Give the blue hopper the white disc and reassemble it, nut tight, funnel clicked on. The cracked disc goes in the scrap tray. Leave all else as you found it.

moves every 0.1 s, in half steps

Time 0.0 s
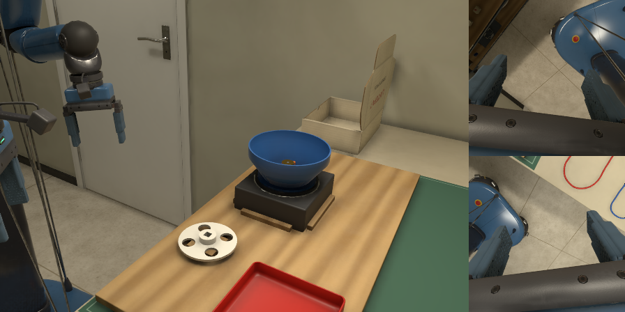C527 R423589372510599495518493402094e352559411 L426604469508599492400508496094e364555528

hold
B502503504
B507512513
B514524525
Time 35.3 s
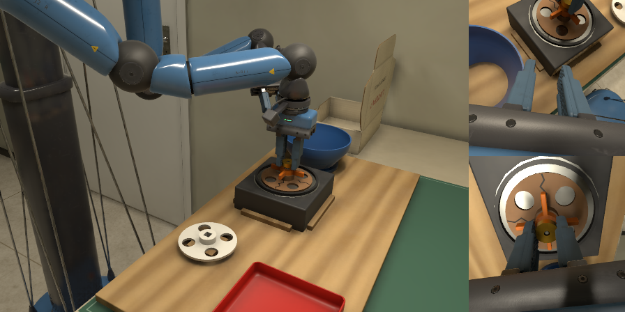C527 R534610455500600500407500536025e455552445 L532598495518567428403500477030e447584524

R500498500500388500500
R500498500500390500500
R500498500500390500500
R500498500500390500500
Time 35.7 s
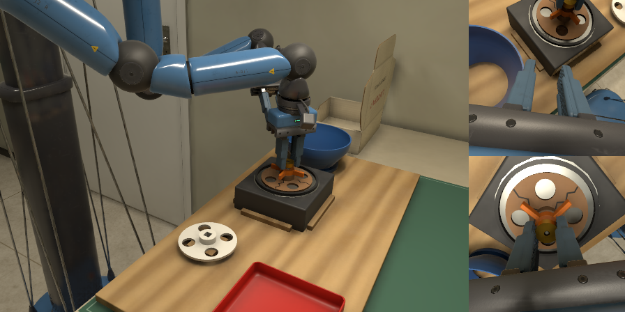C527 R534610455500600500411500455025e455552445 L532598495518567428403500477030e447584524

R500498500500390500500
R500498500500390500500
R500498500500390500500
R500498500500396500500
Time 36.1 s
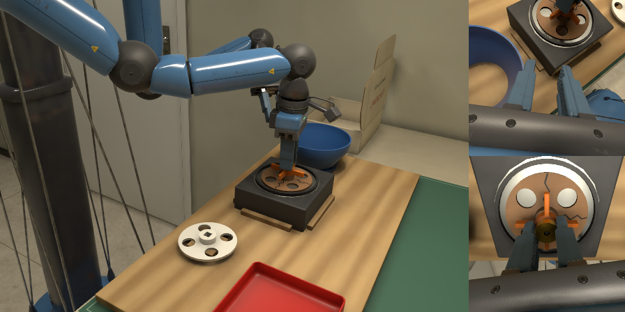C527 R534610455500600500473500404025e455552445 L532598495518567428403500477030e447584524

R500500500500436500500
R500500500500478500500
hold
hold
R500500500500500500511
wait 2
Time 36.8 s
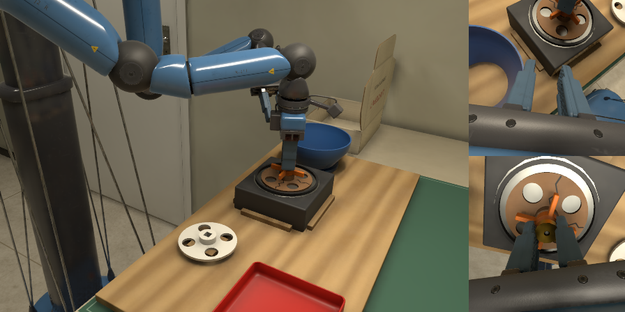C527 R534610455500600500492500400025e455552445 L532598495518567428403500477030e447584524

hold
hold
hold
R498498501500508500500
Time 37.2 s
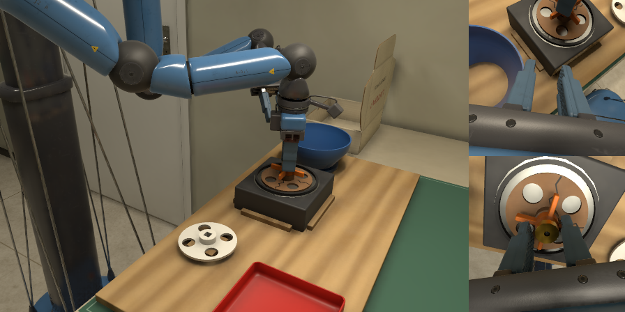C527 R534610455500600500492500400036e455552445 L532598495517567428403500477030e447584524

R498498501500546500500
R499500498500588500500
R499500498500606500500
R500500500500610500500
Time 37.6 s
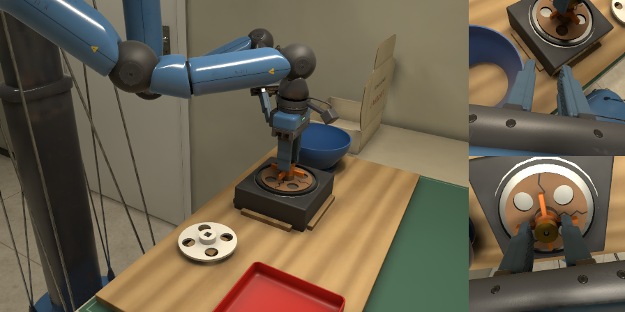C527 R534610455500600500450500414036e455552445 L532598495518567428403500477030e447584524

R500500500500610500500
R500498500500610500500
R500498500500610500500
R498500501500610500500
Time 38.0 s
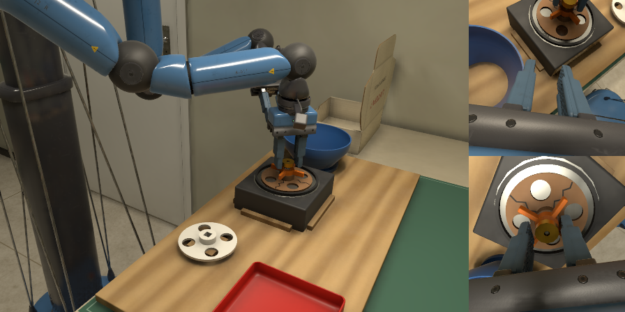C527 R534610455500600500401500490036e455552445 L532598495517567428403500477030e447584524

R498500501500610500500
R500500500500610500500
R500498500500610500500
R500498500500610500500
